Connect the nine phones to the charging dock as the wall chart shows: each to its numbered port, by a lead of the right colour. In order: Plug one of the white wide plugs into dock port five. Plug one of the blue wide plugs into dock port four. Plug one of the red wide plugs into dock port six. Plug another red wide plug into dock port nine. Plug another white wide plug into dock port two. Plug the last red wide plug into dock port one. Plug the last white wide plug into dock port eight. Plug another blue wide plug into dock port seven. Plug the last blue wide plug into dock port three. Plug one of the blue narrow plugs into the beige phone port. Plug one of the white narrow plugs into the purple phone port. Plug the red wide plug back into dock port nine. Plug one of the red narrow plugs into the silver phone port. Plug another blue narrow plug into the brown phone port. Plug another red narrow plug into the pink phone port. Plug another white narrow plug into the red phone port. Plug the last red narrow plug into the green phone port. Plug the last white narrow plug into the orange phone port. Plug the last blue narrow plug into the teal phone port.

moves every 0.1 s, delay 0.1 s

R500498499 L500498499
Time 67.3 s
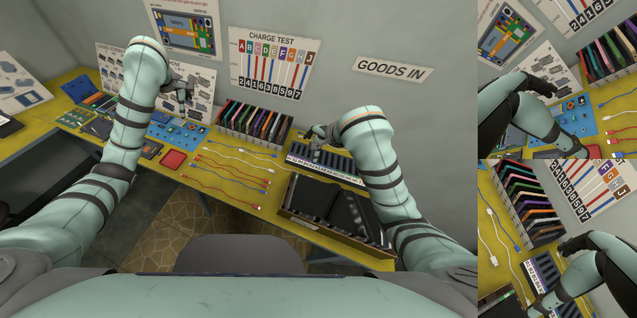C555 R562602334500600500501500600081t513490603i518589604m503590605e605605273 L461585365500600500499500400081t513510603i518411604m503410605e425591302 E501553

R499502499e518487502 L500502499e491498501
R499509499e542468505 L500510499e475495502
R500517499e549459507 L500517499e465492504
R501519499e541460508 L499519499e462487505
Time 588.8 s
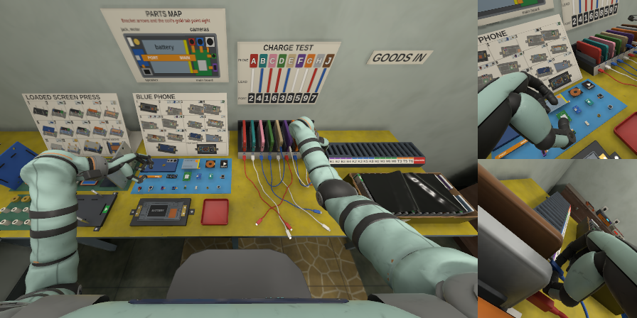C552 R596642373519598505598482493000t515529591i516545592m506537556e568599298 L433609323557582492485500401014t514479591i514442591m506463562e404616244 E500549

Ri500497498
R500498499499500500500
Rm500500501
hold
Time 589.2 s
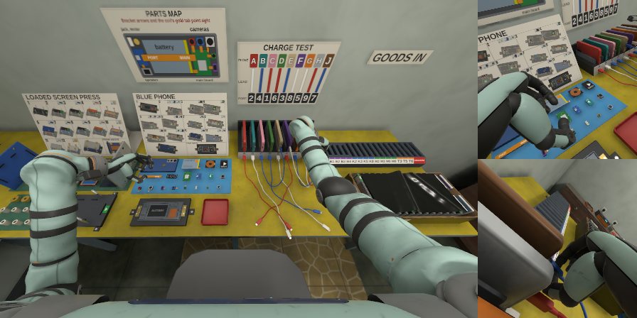C552 R596642373519598502598481493000t515529591i516545592m506537557e568597299 L433609323557582492485500401014t514479591i514442591m506463562e404616244 E500549

hold
hold
hold
hold
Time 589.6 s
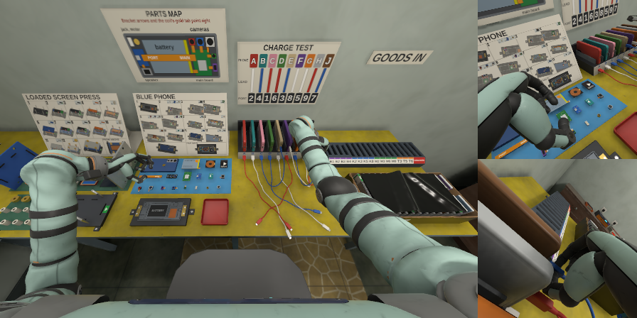C552 R596642373519598502598481494000t515529591i516545592m506537558e568597299 L433609323557582492485500401014t514479591i514442591m506463562e404616244 E500549

hold
Rt501505497i501495497
Rt502513493i503488492
R501498500t503522486i505481484m500500499
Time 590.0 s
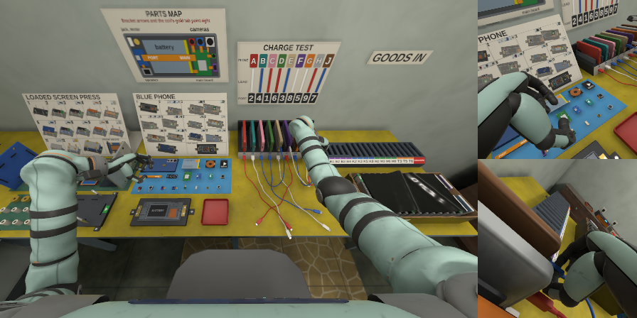C552 R596642373519598502598481494000t515529590i516545592m506537558e568597299 L433609323557582492485500401014t514479591i514442591m506463562e404616244 E500549

R500498501501501500500t504526481i506477479m500500497
R500498502501502500500
R500498502501502501500
Rt506524482m500500498
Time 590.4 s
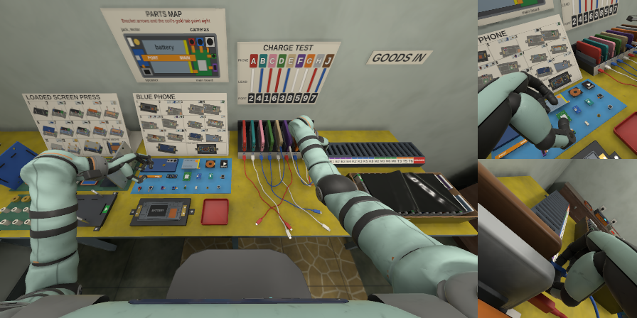C552 R596642374518598503598482491000t513532590i516544591m506537555e568596300 L433609323557582492485500401014t514479591i514442591m506463562e404616244 E500549

hold
hold
R499498499
R499498498
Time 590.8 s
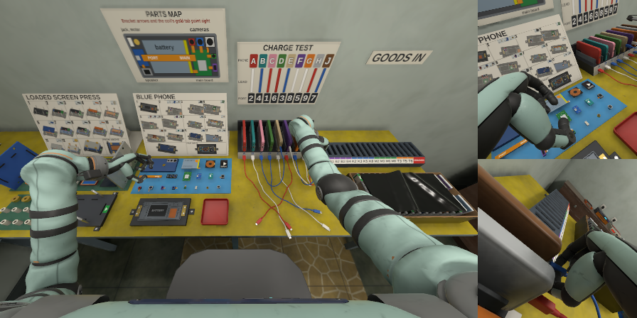C552 R596642374518598503598482491000t513532590i516544591m506537554e568596300 L433609323557582492485500401014t514479591i514442591m506463562e404616244 E500549

R500498497
R500498496
hold
Rt506521485i505480483m500501498
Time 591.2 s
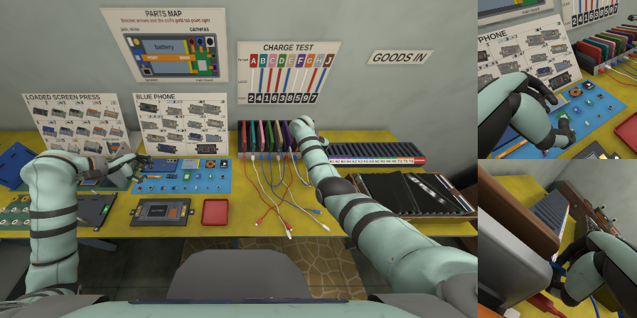C552 R596642373518598503598482491000t513532590i516544591m506537554e568598298 L433609323557582492485500401014t514479591i514442591m506463562e404616244 E500549

Rt506517489i504483487
Rt505513493i503486491
Rt504511494i503488492
hold
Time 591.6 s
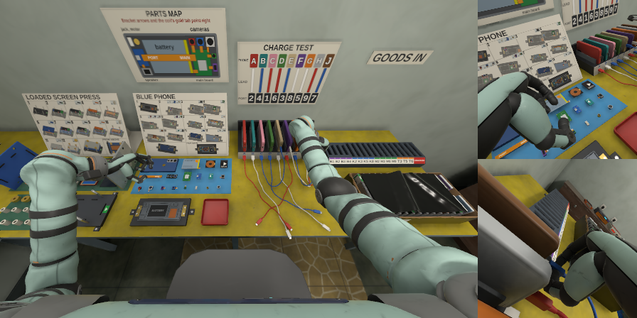C552 R596642373518598503598482491000t515531590i516544592m506538552e568598298 L433609323557582492485500401014t514479591i514442591m506463562e404616244 E500549

hold
R500497493e504505496
R500495488t502511494i502489493m500500501
R501496491t502510495i502490494
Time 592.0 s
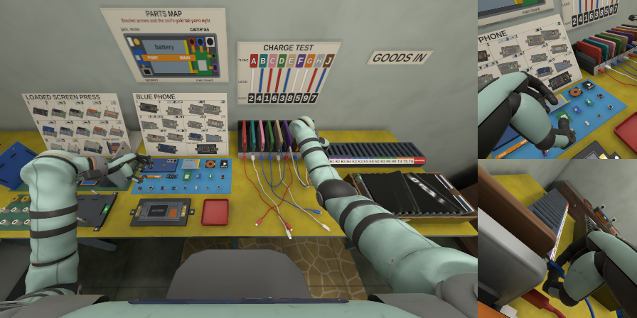C552 R596641370518598503598482491000t516531590i516544592m506538552e569600296 L433609323557582492485500401014t514479591i514442591m506463562e404616243 E500549

Rt502511495i502490493
Rt502509496i502490494
Ri502491494
R500498497
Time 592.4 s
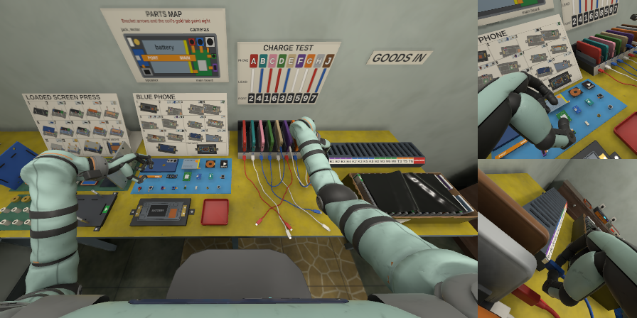C552 R596641370518598503598482491000t516530590i516544592m506538553e569601295 L433609323557582492485500401014t514479591i514442591m506463562e404616244 E500549

R500497486
R501496474500499500500
R501496472500493500500
R499496476500486500500t502512494i503489493
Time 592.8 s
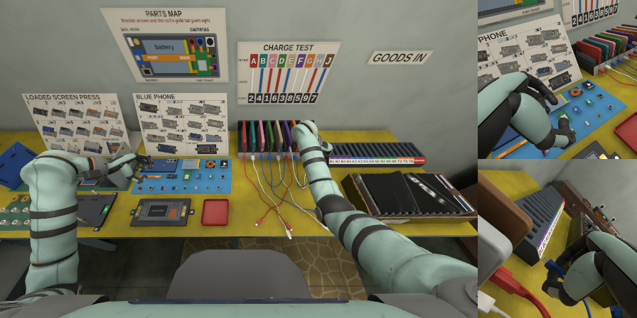C552 R596640363518598504598482493000t517530590i516544592m506538553e569607289 L433609323557582492485500401014t514479591i514442591m506463562e404616243 E500549

R498496480500482500500t502513493i503488492
R498496481499482500500t502515492i503486490
R498496482499482500500t502516491i504485489e522513472
R497496482500481500500t502518489i504483487
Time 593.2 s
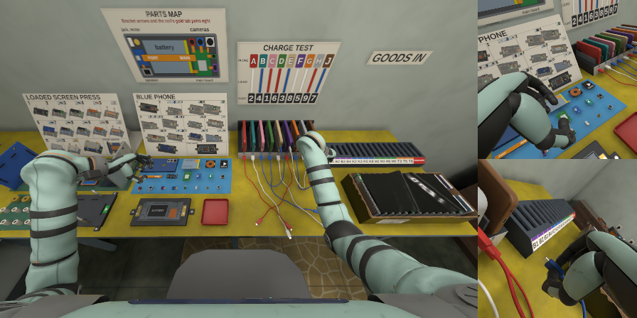C552 R595638354516598509596482523000t517531590i516544592m506538553e577618273 L433609323557582492485500401014t514479591i514442591m506463562e404616244 E500549

R497495482500481500500
R497494482500481501500
R496494482500481501500
R496495482500481501500e527499475
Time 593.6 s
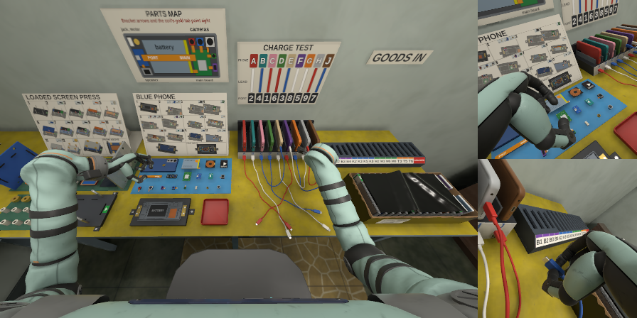C552 R592636346513598513585482550000t517531590i516544592m506538553e587621260 L433609323557582492485500401014t514479591i514442591m506463562e404616244 E500549

R496495483500482501500e528496476
R496494483499482501500e527494477
R496494483499481501500
R496494483500481501500
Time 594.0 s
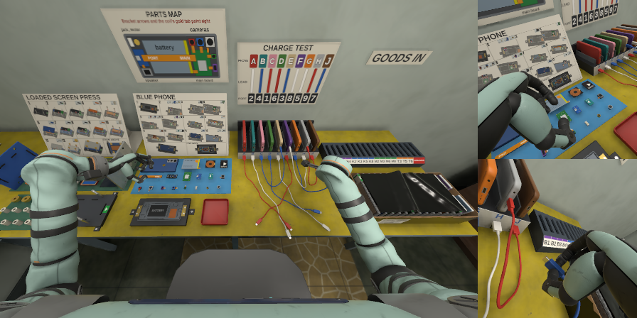C552 R590635340509598515570483569000t517531590i516544592m506538553e596619252 L433609323557582492485500401014t514479591i514442591m506463562e404616244 E500549

R495494483500481501500
R495495483500481500500
R495496483500481500500
R494497483500482501500e528480481
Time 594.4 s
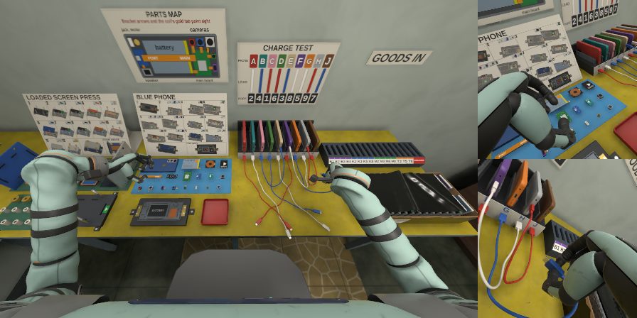C552 R587633332503598517544483588000t517531590i516544592m506538553e611612240 L433609323557582492485500401014t514479591i514442591m506463562e404616244 E500549

R494498483500482501500
R494499483499481501500
R494499483499481501500
R493500483500481501500
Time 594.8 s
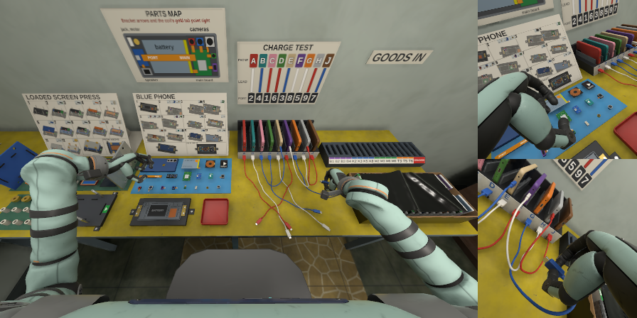C552 R584633324497599517517484597000t517531590i516544592m506538553e621602232 L433609323557582492485500401014t514479591i514442591m506463562e404616244 E500549

R493501484500481501500t502515491i504485488
R494502484500481501500t502516491i504484488
R494504484499481501500t502517490i504483487
R493505485499481501500
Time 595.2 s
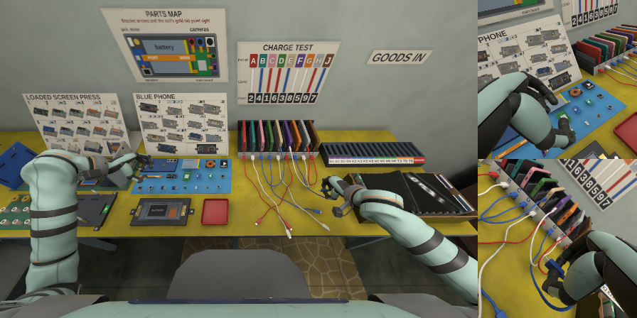C552 R582634318493599515492484598000t517531590i516544592m506538553e627594228 L433609323557582492485500401014t514479591i514442591m506463562e404616244 E500549

R492506485500481500500
R492506485500481500500
R493506486499481501500t501515491i503485488
R493508486499481501500t501517490i504483487
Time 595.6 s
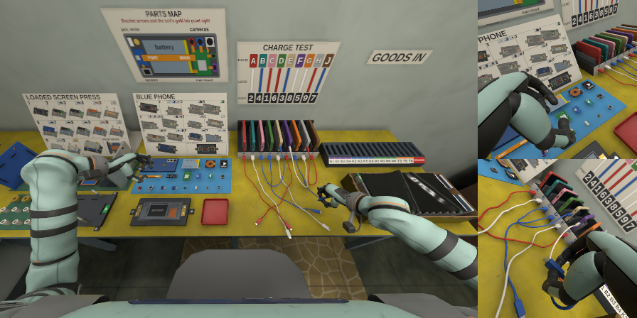C552 R578637312488599512464485592000t517531590i516544592m506538553e633583227 L433609323557582492485500401014t514479591i514442591m506463562e404616244 E500549

R492508486499481500500
R492508487499481500500t502517490
R492508487499481501500
R493508487499481501500
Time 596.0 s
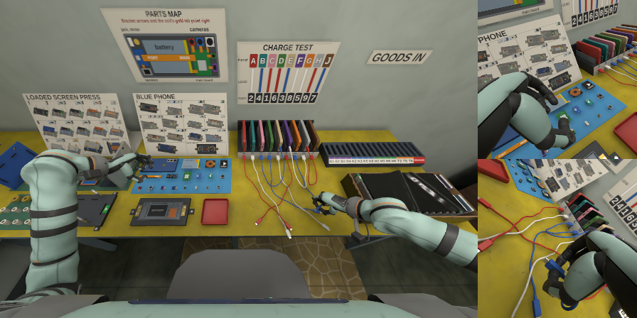C552 R574642306485599507440485578000t516531590i516544592m506538553e637571234 L433609323557582492485500401014t514479591i514442591m506463562e404616244 E500549

R493508487499481500500
R494509487500481500500
R494509488500481500500
R492510488499480500500
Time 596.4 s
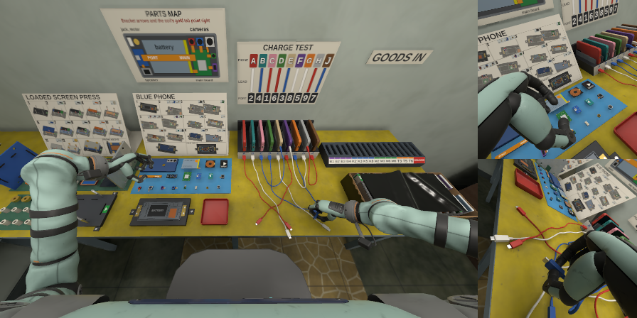C552 R572646301484599502420486559000t516531590i516544592m506538553e639562245 L433609323557582492485500401014t514479591i514442591m506463562e404616244 E500549

R491510488499480500500t502515491i504485488
R493511489500481500500t501511495i502488492m500500499
R495513490500481500500t501507497i502491494
R495514492499481500500
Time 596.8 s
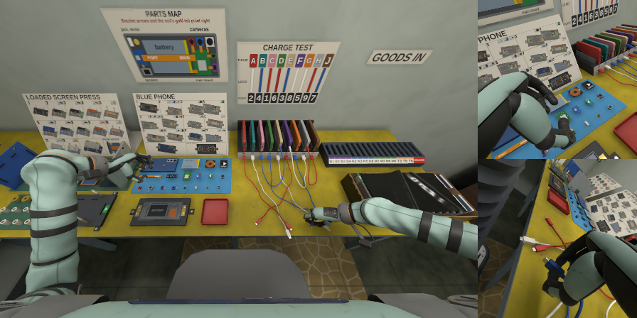C552 R569652296484599497407486533000t516531590i516544592m506538552e637569247 L433609323557582492485500401014t514479591i514442591m506463562e404616244 E500549

R496517494499486500500
R498520496500491500500t501509496m500500501
R499517497500495499500
R499511498
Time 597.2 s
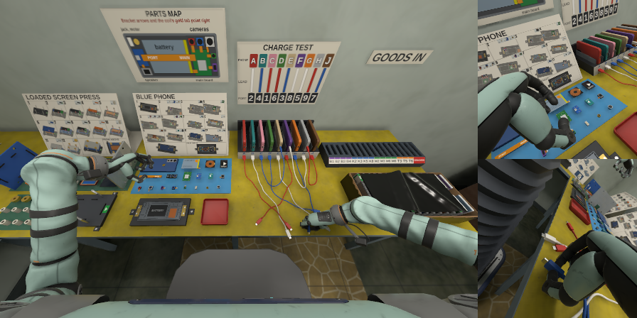C552 R568660294484599493402486515000t516530591i516544592m506538552e634578248 L433609323557582492485500401014t514479591i514442591m506463562e404616244 E500549

R500505499
hold
hold
Rt501507497i502493496
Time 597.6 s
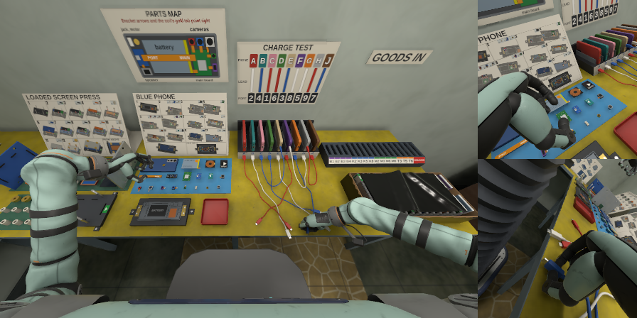C552 R568663294485599493402486514000t516530591i516544592m506538553e633581249 L433609323557582492485500401014t514479591i514442591m506463562e404616244 E500549

Rt500503499i500497499
Rt500499500i499500500
Rt500498500i497501500
Rt500498500i499501499
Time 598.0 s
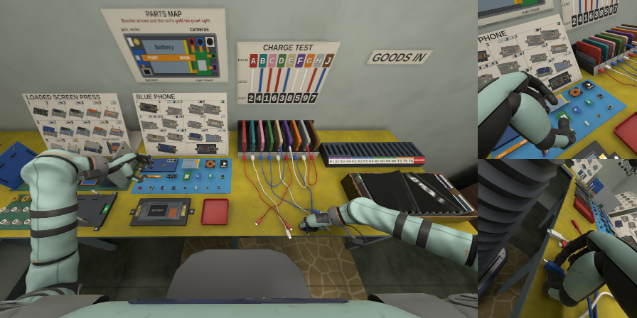C552 R568662294485599493402487514001t516529591i516546593m506538553e633581249 L433609323557582492485500401014t514479591i514442591m506463562e404616244 E500549

Rt500497500i499502499
Rt500494500i499507499m500499501
Rt499491500i498512499m500499504
Rt499490501i499508500m500500505
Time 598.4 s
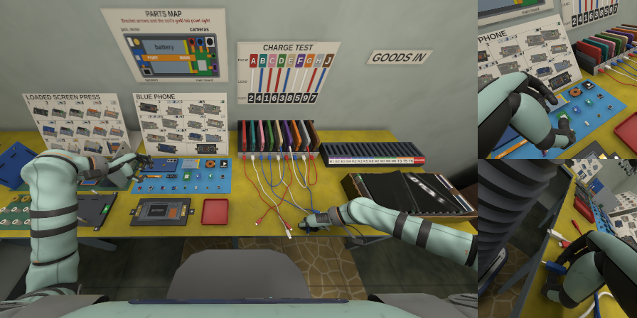C552 R568662294485599493402487514006t516525590i515550592m506538553e633581249 L433609323557582492485500401014t514479591i514442591m506463562e404616244 E500549

Rt498492500m500500505
Rm500500505
Rt498496501m500499504
Rt499498500m500499503
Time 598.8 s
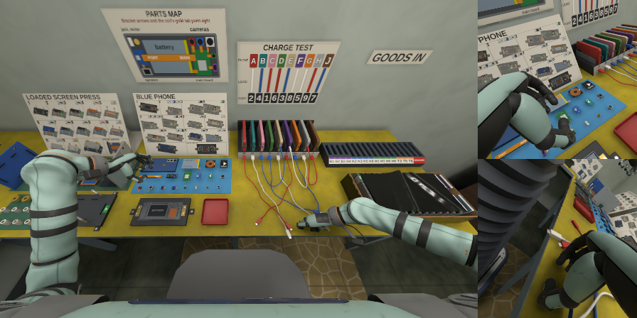C552 R568662294486599493402487514016t514518590i514556592m506537560e633581249 L433609323557582492485500401014t514479591i514442591m506463562e404616244 E500549

R503497499
R506495499501500501500t499499500
R507495499t500503501
R507497499t501506500
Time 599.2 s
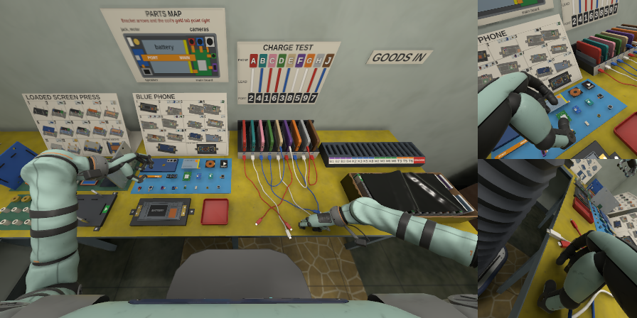C552 R569661293485599494402486514017t513517590i514556592m506536562e634580248 L433609323557582492485500401014t514479591i514442591m506463562e404616244 E500549

R508498499t501506499
R507497499499499500500t501504500
R504493501492498499500
R501488505485498499500
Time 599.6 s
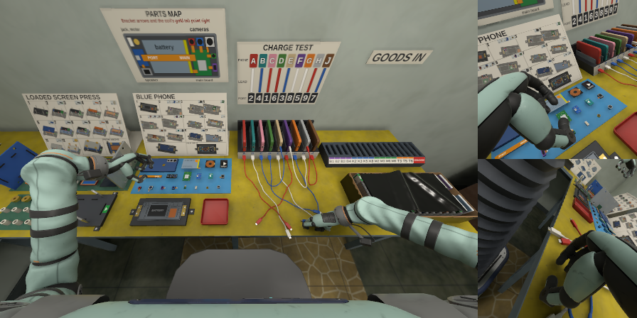C552 R572661293485598491402486513011t514523590i514556592m506536562e634579247 L433609323557582492485500401014t514479591i514442591m506463562e404616244 E500549

R499488509483497498500
R498490512482497497500
R499492514482497497500
R499493515483497497500
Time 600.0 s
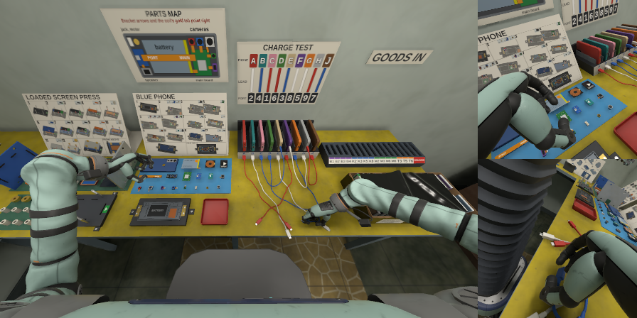C552 R572656297489593465401493512010t514523590i514556592m506536562e632578258 L433609323557582492485500401014t514479591i514442591m506463562e404616244 E500549

R498493515483497497500
R498494513484497497500
R499496508491498497500
hold
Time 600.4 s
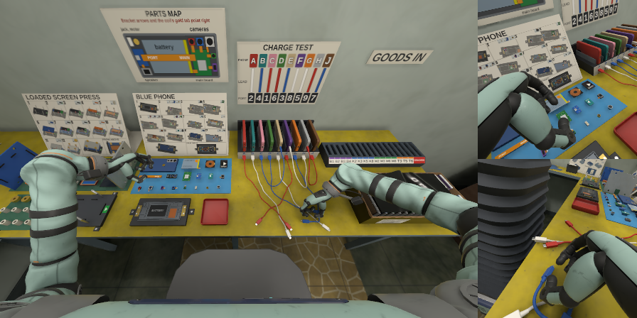C552 R572654302494582444400499509010t514523590i514556592m506536562e625581271 L433609323557582492485500401014t514479591i514442591m506463562e404616244 E500549

R500499499500500500500
hold
hold
hold
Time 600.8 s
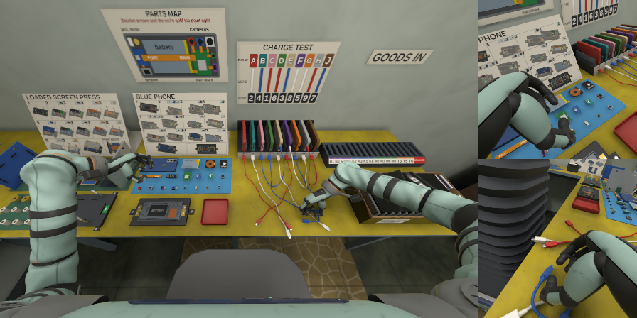C552 R572654303495582443400500509010t514523590i514556592m506536562e624581273 L433609323557582492485500401014t514479591i514442591m506463562e404616244 E500549

hold
R499498499
hold
R499499499
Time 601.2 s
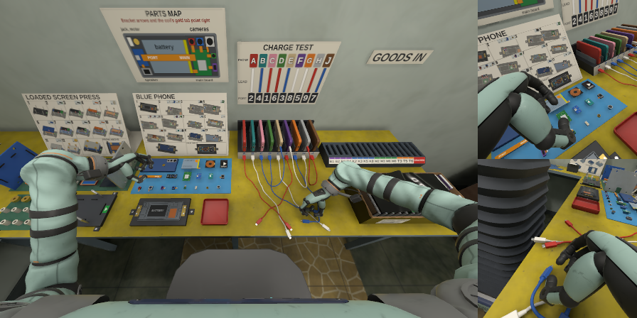C552 R572654303495582443400500509010t514523590i514556592m506536562e624581273 L433609323557582492485500401014t514479591i514442591m506463562e404616244 E500549

hold
hold
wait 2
R498499500 B500498500
R496499500 B499496500
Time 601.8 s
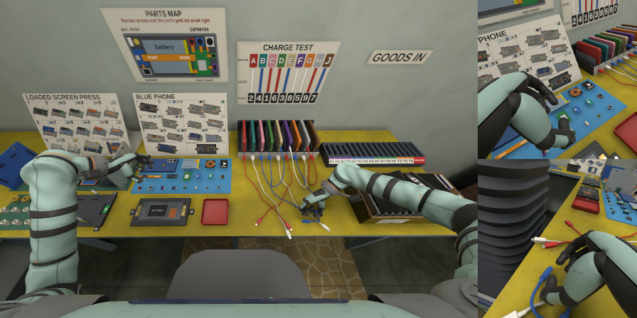C552 R572654303495582443400500509010t514523590i514556592m506536562e624581273 L433609323557582492485500401014t514479591i514442591m506463562e404616244 E500549

R495499500 B498495500
R494498500 B498493500
R492498501 B498491500
R490499502 B497489501
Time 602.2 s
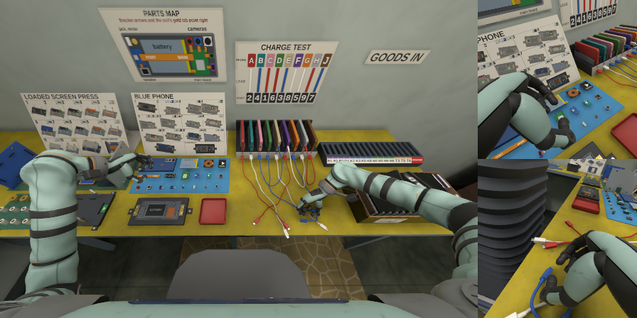C552 R568654304495582443400500509010t514523590i514556592m506536562e623582274 L433609323557582492485500401014t514479591i514442591m506463562e404616244 E500549

R489499503 B497488501
R487499503 B497487500
R486499503 B496486500
R486499502 B496485501
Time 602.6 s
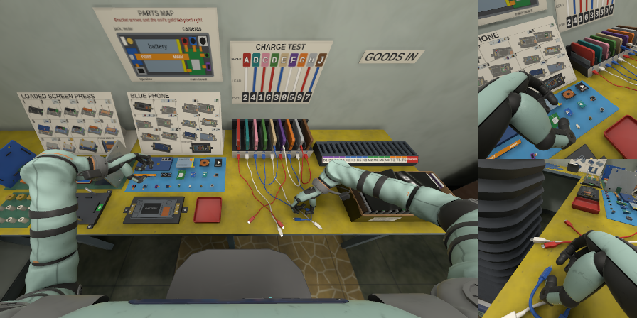C552 R563654305495582443400500508010t514523590i514556592m506536562e621583276 L433609323557582492485500401014t514479591i514442591m506463562e403616244 E500549

R486498502 B496485501
R486498503 B496485500
R485499503e493501509 B496485500
R485499503500501500500 B496485501
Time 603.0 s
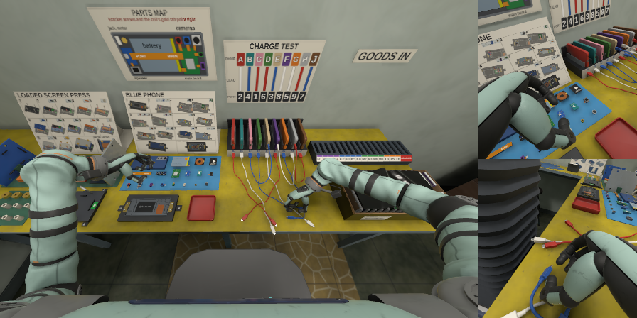C552 R556654307495582443400500508010t514523590i514556592m506536562e618585280 L433609323557582492485500401014t514479591i514442591m506463562e404616244 E500549

R486498503 B496486501
R486499502 B496486500
R487499502 B496487500
R489498502 B497488500
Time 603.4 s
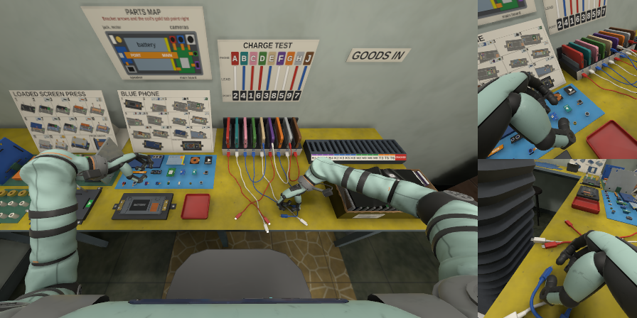C552 R551654308495582443400500509010t514523590i514556592m506536562e615586282 L433609323557582492485500401014t514479591i514442591m506463562e403616244 E500549

R490498502 B497490501
R491499502 B498491501
R493499501 B498493500
R495499501 B499495500
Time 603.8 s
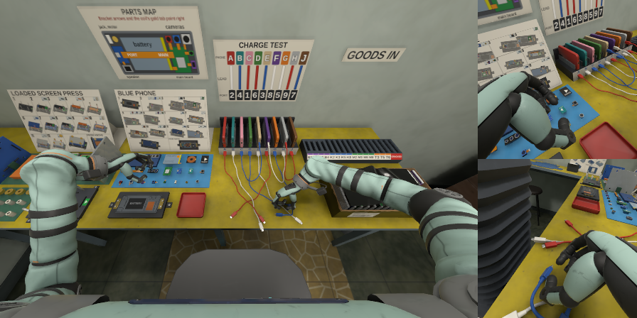C552 R547654309495582443400500509010t514523590i514556592m506536562e613587284 L433609323557582492485500401014t514479591i514442591m506463562e403616244 E500549

R496498500 B499497500
hold
hold
hold
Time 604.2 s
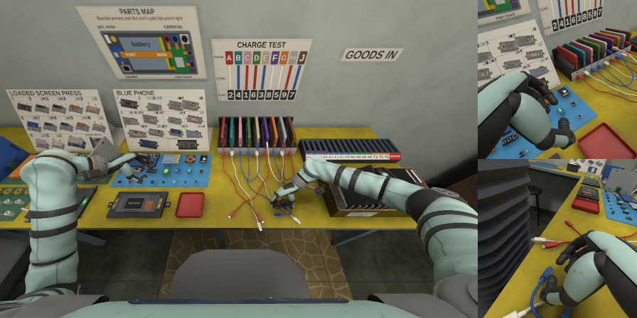C552 R545654310495582443400500509010t514523590i514556592m506536562e612587284 L433609323557582492485500401014t514479591i514442591m506463562e404616244 E500549

hold
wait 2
Lt507496502i500495503m500500503
Lt527483501i500476507m499496521
Lt539467493i503454501m497464542
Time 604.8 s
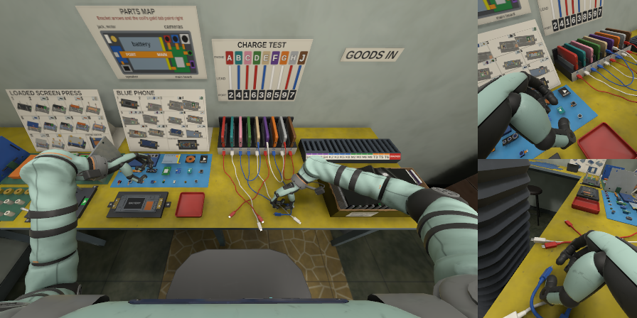C552 R546654309495582443400500509010t514523590i514556592m506536562e613587284 L433609323557582492485500401014t515479591i514441592m506463562e404616244 E500549

Lt535454480i506451493m494420528
Lt514449471i507461484m497417507
Lt495461475i506483490m502444487
Lt491478484i504493494m504478486
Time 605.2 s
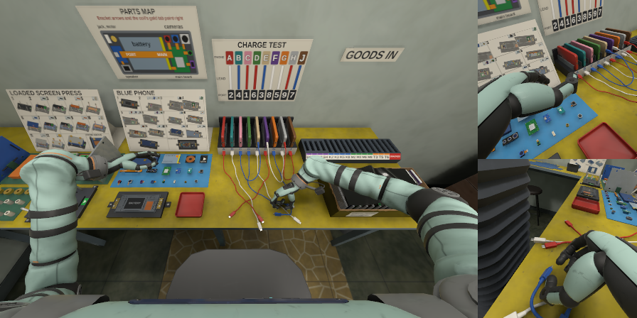C552 R546654309495582443400500509010t514523590i514556592m506536562e613587284 L433609323557582492485500401030t560436577i519389590m500397603e404616244 E500549

Lt492494498i502500500m503495496
Lt494503506i502506506m502530514
Lt491511514i502518514m501576505
Lt484516514i502522515m501586469
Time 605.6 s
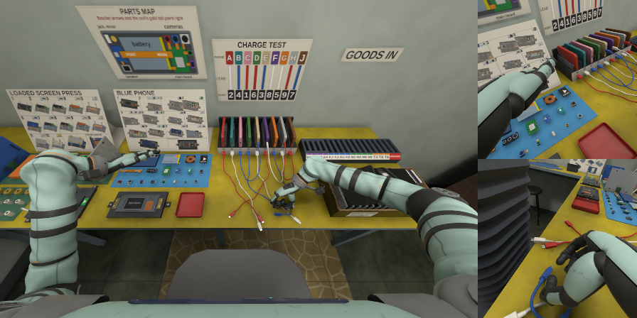C552 R546654309495582443400500509010t514523590i514556592m506536562e613587284 L433609323557582492485500401020t549416565i522384586m504381595e404616244 E500549

Lt481515510i501516510m501559452
Lt486510504i500509504
Li500505502
Lm500500494
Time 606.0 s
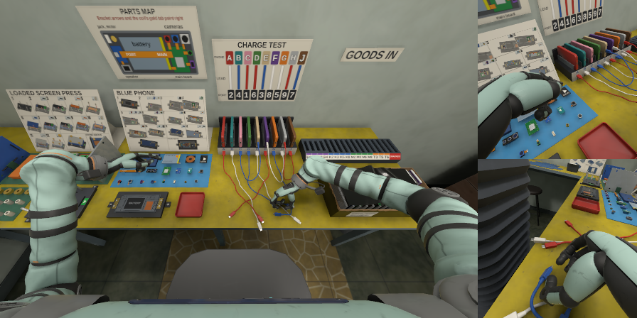C552 R546654309495582443400500509010t514523590i514556592m506536562e613587284 L433609323557582492485500401000t530431579i524405601m505467561e404616244 E500549

L501499499t499502501m500499495
R501497499500506500500 L510501497500503502500
R503496498500514500500 L521505495501506504500t500501500m500500498
R505496497500519500500 L534508493502510506500e512507505
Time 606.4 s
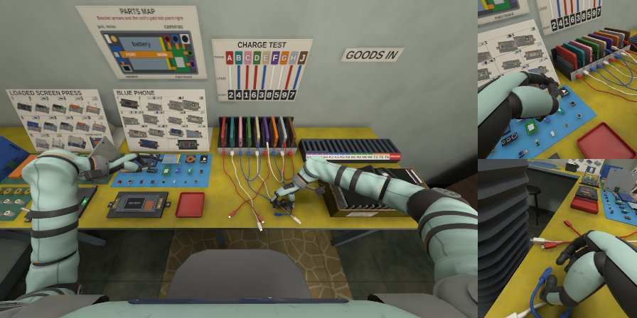C552 R546653309491582443401500516010t514523590i514556592m506536562e616586281 L436610322555583490482500402000t527434580i524408602m505466554e405617244 E500549

R506496497500519500500 L543510491502513508500e516508508
R505496498500519501500 L548512490503514509500e519508509
R504496498500519501500 L550513490504515509500e521509510
R504496498500519500500 L550513490504515509500e523509510
